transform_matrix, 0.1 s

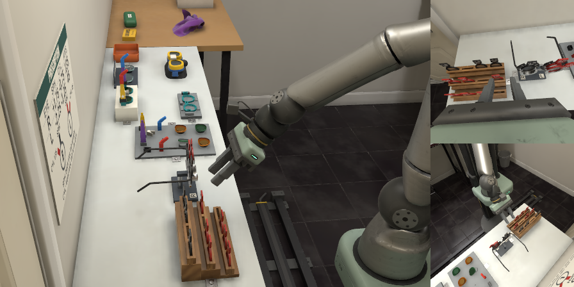R 432 -139 128, 66 1 -75, 0 -100 -2, 34. Camera 575 708 766, -14 -83 -54, -99 14 3
matrix: 0.749 0.003 0.663 0.432 -0.008 -1.000 0.013 -0.139 0.663 -0.015 -0.748 0.128; gripper: 0.034

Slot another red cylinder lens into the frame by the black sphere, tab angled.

matrix: 0.789 0.002 0.615 0.417 -0.002 -1.000 0.007 -0.092 0.615 -0.007 -0.789 0.119
